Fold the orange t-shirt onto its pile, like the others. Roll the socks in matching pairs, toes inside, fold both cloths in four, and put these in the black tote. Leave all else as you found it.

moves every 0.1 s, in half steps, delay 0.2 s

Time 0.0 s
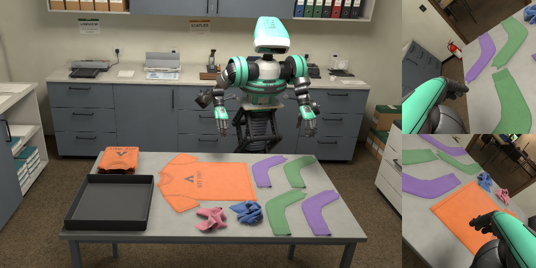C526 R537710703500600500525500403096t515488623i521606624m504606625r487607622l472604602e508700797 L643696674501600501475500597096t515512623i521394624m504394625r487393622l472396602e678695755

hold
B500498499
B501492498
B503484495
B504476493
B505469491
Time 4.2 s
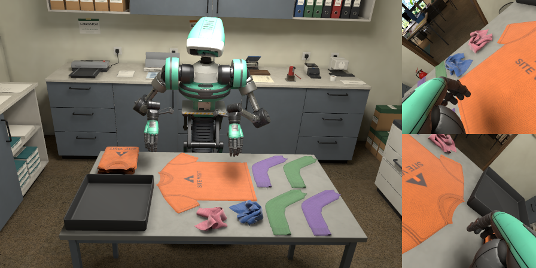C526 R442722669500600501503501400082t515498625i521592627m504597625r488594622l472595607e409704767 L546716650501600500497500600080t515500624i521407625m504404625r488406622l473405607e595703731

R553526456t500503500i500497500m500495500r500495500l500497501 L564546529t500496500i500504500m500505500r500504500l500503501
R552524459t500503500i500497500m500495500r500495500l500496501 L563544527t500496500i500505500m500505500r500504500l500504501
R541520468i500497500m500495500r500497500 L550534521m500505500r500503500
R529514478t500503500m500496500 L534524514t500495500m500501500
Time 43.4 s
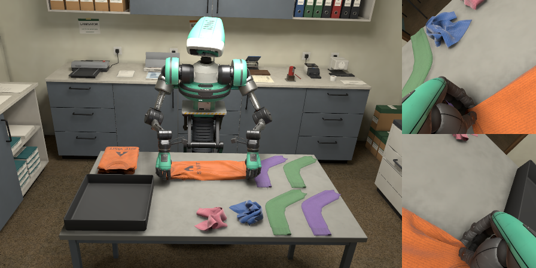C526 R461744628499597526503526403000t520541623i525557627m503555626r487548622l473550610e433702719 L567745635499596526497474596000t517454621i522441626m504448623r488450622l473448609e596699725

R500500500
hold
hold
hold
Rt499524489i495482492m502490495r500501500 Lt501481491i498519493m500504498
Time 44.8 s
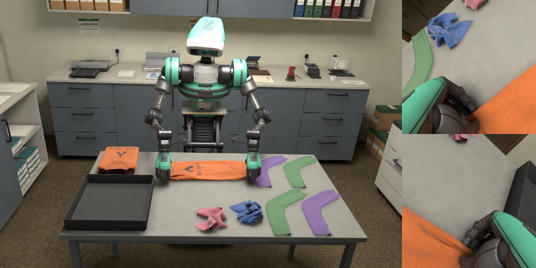C526 R461744628499597526503526403016t514531624i521562625m504562625r488562621l472564610e434702718 L568744634499597526497474597016t515469624i521438625m504438626r488438622l473437609e596699725

Rt500498500i500502500m500502500r500503500l500503500 L500498500t500502500i500497500m500497500r500497500l500497500
R500498500
hold
hold
Rt500496500i500503500m500504500r500503500l500503500 Lt500504500i500497500m500497500r500497500l500497500
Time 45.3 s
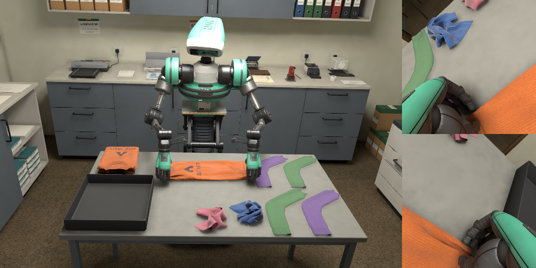C526 R461743628499597526503526403019t515530624i521564625m504564625r487565621l472567610e434702718 L568744634499597526497474597020t515470625i521436625m504435626r488435622l473433609e596699725

R500498500 L500498500
hold
Ri500501500r500501500 Ll500499500
Rt501497500i500504500m500503500r500503500l500503500 L500498500t500503500i500497500m500497500r500497500l500496500
R500498500i500503500r500503500 L499498498
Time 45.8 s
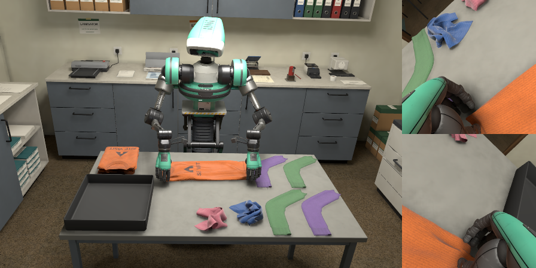C526 R461743627499597526503526403026t514526624i521567625m504568625r487568621l472570610e434702718 L568744634499597526497474597026t515474625i521433625m504433626r488432622l473431609e596699725

R501496497t500495500i500505500m500505500r500506500l500505500 L499496498t500504500i500496500m500496500r500496500l500496500
R501494497r500504500 L499496498t500504500i500496500m500496500r500496500l500497500
R500486500497500499500t500495500i500505500m500505500r500505500l500505500 L502488499497500499500t500504500i500496500m500496500r500496500l500496500
R500474500494500499500t500496500i500504500 L502474499493500500500t500505500i500495500m500496500r500496500l500496500
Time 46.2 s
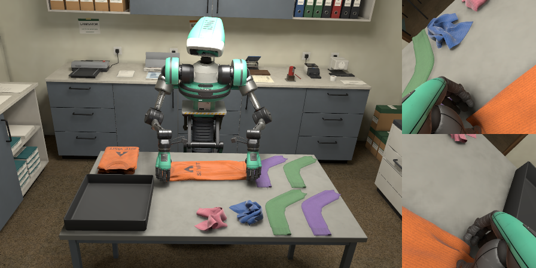C526 R461743627499597526503526403034t515522624i521571625m504572625r487572622l472574610e434702718 L567743634499597526497474597033t515477625i521429625m504429626r488428622l473426609e595699725

R499458498493500500500t500495500i500505500m500504500r500504500l501504500 L502458499491500501500m500497500r500497500l500496500
R501442497491500501500t500496500i500504500m500504500r500504500l501504500 L503446498493500500500t501505500i500495500m500495500r500495500l500495500
R501442497490500499500t500496500i500504500m500504500r500505500l500504500 L502446496493500500500
R502454499r500503500 L502456496494500499500t500504500i500497500m500496500r500496500l500497500
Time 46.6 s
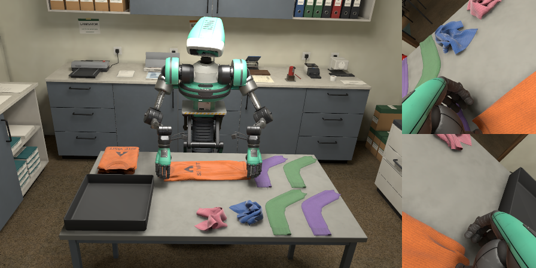C526 R461734627499598520503520402046t515516624i521578625m504578625r487578622l473580610e432701718 L568735633499598521497479598045t515483625i521423625m504423626r488423622l472420609e598698725

R500472500497500499500 L501474497497500499500i500498500
Ll500499500
L500498500
R500500500
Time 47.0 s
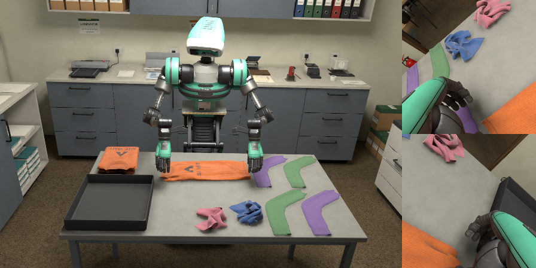C526 R461727626500599517503517402051t515514624i521580625m504580625r487581622l472582610e431700718 L568729632500598518497482598052t515487625i521420625m504420626r488419622l472418609e598697724

hold
R502494508500502500500t500498500i500501500m500501500r500501500l500502500 L496494505498502501500t500501500i500499500m500499500r500499500l500499500
R504486526497504499500 L488484512496508500500
R506474544494506501500t500496500i500503500m500503500r500503500l500503500 L480472521496514500500t500503500i500497500m500497500r500497500l500497500
R509464560491508501500i500503500r500503500 L473462528494518501500
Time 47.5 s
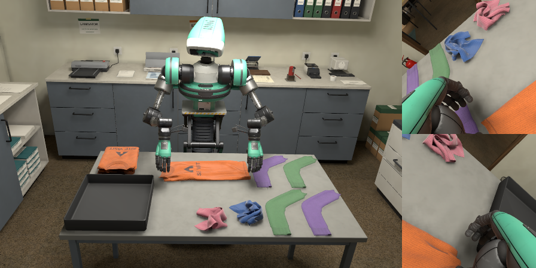C526 R462726628500599516502516401053t515513624i521581625m504581625r487581621l472584610e431701719 L567728633500599516500484599053t515487625i521419625m504419626r487419622l472417609e599697725

R511458568491508501500t501496500i500504500m500504500r500504500l501503500 L468456532491522501500t500504500i500496500m500496500r500496500l500496500
R511458571493508500500i500503500r500503500 L468456532489524502500l500498500
R511458571493510500500t500496500i500504500m500504500r500504500l501503499 L468456532490524504500t500504500i500496500m500496500r500496500l501499500
R511460571491510501500t500497500l500502499 L468454532492524502500l501499500
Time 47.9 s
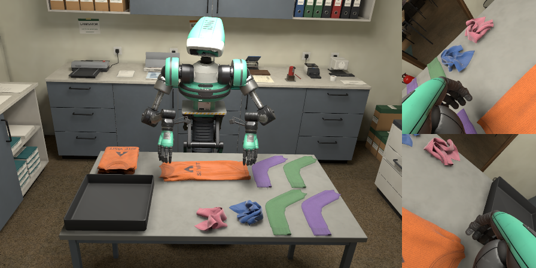C526 R464718642500600509496509401061t515509624i521585625m504585625r487585622l473588610e427706728 L561719639501600510515490598061t515491625i521415625m504415626r487415622l472412609e602697728

R511458571491510501500t500496500i500504500m500504500r500504500l500504499 L466456533491522501500t500504500i500496500m500496500r500496500l500496499
R511458571493508500500l500502500 L466456533492522502500
R510464562496508500500t500497500i500503500m500503500r500503500l500502500 L471462529494520501500t500503500i500497500m500497500r500497500l500497499
R509474546496506500500l500501500 L480470521494516501500
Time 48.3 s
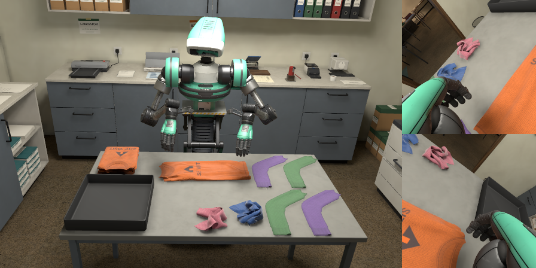C526 R466710655501600503489503401068t515505624i521588625m504588625r487589622l473591608e425708734 L554711645501600504530496595068t515494625i521411625m504411626r487411622l473410609e604697730

R505484527498504501500 L488482512497510502500
R502492511
hold
hold
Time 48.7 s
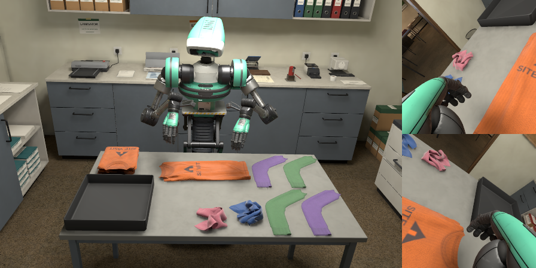C526 R467705664500600500486500401072t515503624i521591625m504590625r487591622l473591608e425709738 L551705649500600500539500592072t515496625i521409625m504409626r487409622l473407608e605696731

hold
R512500504499506498500 L490500495500508500500
R524502509496514498500 L480500486501516502500
R536504513495520496500 L471504480502522503500
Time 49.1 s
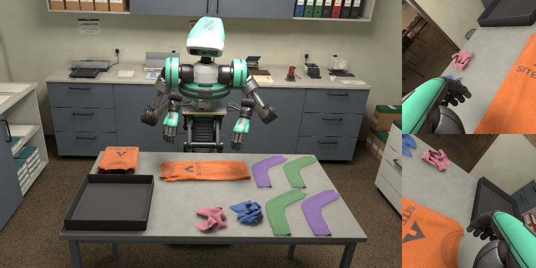C526 R468706664501600500484500401072t515503624i521591625m504590625r487591622l473591608e426709737 L550705648500600500541500591072t515496625i521409625m504409626r487409622l473407608e605696730

R542506514496526493500 L466506476502528503500
R546508514495528491500e535510495 L461510475504530502500
R546512514493528493500 L462512476502530503500
R543516513494528494500 L463516478502532503500
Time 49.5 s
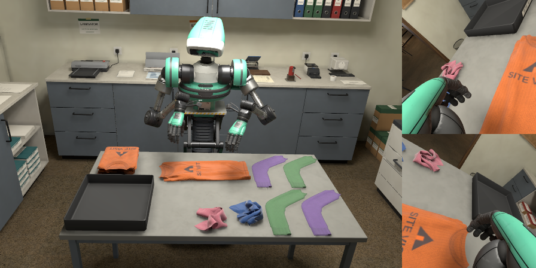C526 R476707666504600496469498405072t515503624i521591625m504590625r487591622l473591608e431711737 L544706644498600502556499583072t515496625i521409625m504409626r487409622l473407608e602695726

R542520512494528494500 L464520480502532503500
R543522509496526493500 L463524483503530505500
R542524507496526493500 L465526484503530505500
R539526506494528494500e549514515 L465526484502530503500
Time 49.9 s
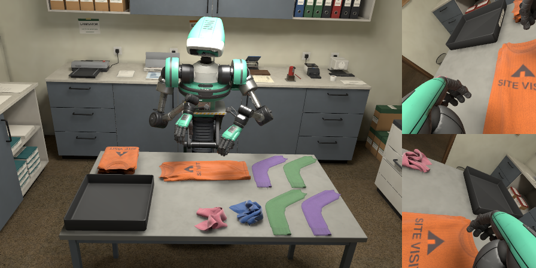C526 R486711668508599490448495415072t515503624i521591625m504590625r487591622l473591608e441714737 L535711639496600506576499565072t515496625i521409625m504409626r487409622l473407608e594694718

R537528508494528494500e550514521 L464528487502530503500
R536530506495528491500 L465530489502530503500
R536530506495528491500 L466532490502532503500
R535532504494528494500 L467534492502532503500
